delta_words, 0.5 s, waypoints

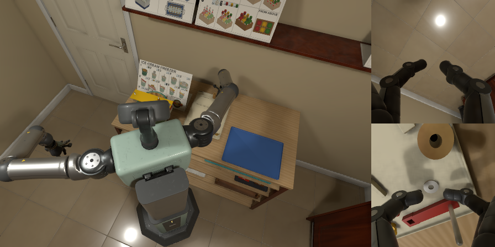R 317 1306 1027, 2 100 0, 70 -2 71, 27, tips 0 -23 129, 23 101 131, 0 21 130, -23 102 129. L -757 1274 532, -1 100 0, 19 1 -98, 19, tips 0 19 145, 23 -102 129, 0 -17 147, -23 -103 129. Base. Camera 1327, 2 85 53, 100 -3 0

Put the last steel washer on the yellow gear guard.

R right 1 down 20 near 1 close 1t500500500i500502498m500500500r500500500 L open 1t500500500i500500501m500500500r500499499 B500500500
